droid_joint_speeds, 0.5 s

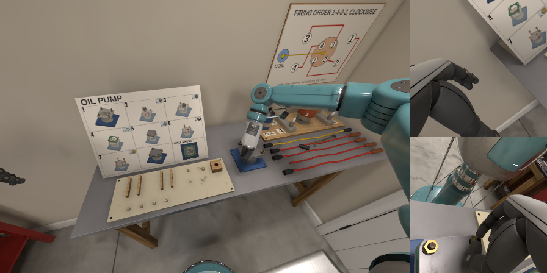R joints 106 49 -111 87 131 -83 -108, 444 -254 62, 0 0 -100, -73 68 0, 2, tips 18 34 106, 18 58 108, 7 44 67. L joints 49 111 -44 134 77 -46 40, 398 410 151, 0 0 -100, -100 0 0, 96, tips 15 12 123, 21 -106 124, 4 -106 125. Torso joints 253. Base. Head -14 44. Camera 169 -20 481, 69 -18 -70, -25 -97 0

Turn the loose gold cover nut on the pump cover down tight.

[0.30, 0.64, -0.30, 0.80, -0.55, 1.25, 1.98, 1.00, 0.000, 0.000, 0.000, 0.000, 0.000, 0.000, 0.000, 0.000, -0.008, 0.01, 0.01, 0.01, 0.00, 0.02, -0.01, 0.00, 0.00, 0.000, 0.000, 0.000, 0.000, 0.000, 0.000, 0.000, 0.000, 0.000, -0.004, 0.000, 0.000, 0.000, 0.00, 0.00]
